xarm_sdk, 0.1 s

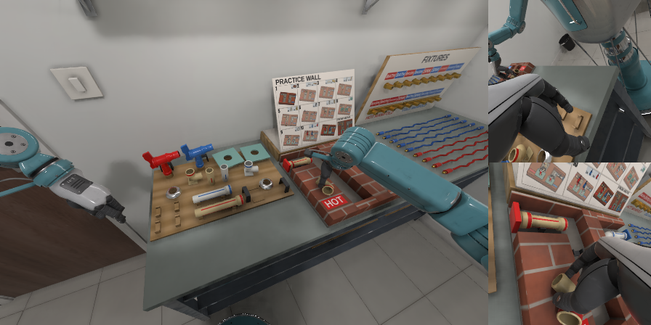R 527 -273 74, -12 7 -99, 86 -49 -14, 15, tips 15 26 125, 15 69 125, 6 43 74. L 363 341 123, 0 1 -100, 20 98 1, 29, tips 15 -17 124, 15 -77 125, 6 -44 74. Base. Head 0 43. Camera 154 0 510, 73 0 -68, 0 -100 0
right.set_servo_cartesian([527.0, -272.8, 74.4, -171.9, -0.3, 60.4])
right.set_gripper_position(136)
right.move_thumb(14.9, 26.1, 124.6)
right.move_index(15.3, 69.4, 125.3)
right.move_middle(5.9, 43.4, 74.5)
left.set_servo_cartesian([363.4, 341.3, 123.1, 179.6, 0.0, 168.7])
left.set_gripper_position(254)
left.move_thumb(14.8, -16.6, 124.3)
left.move_index(15.3, -77.0, 125.4)
left.move_middle(6.0, -43.5, 74.1)
base.move(0.0, 0.0, 0.0)
head.move(-0.1, 43.0)

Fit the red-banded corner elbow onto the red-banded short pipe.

right.set_servo_cartesian([527.1, -272.8, 74.6, -171.9, -0.3, 60.4])
right.set_gripper_position(78)
right.move_thumb(14.9, 31.0, 124.6)
right.move_index(15.3, 64.9, 125.3)
right.move_middle(5.8, 43.5, 74.7)
left.set_gripper_position(253)
left.move_thumb(14.8, -16.5, 124.3)
left.move_index(15.3, -76.4, 125.4)
left.move_middle(5.8, -43.4, 73.8)
base.move(0.0, -0.1, 0.0)
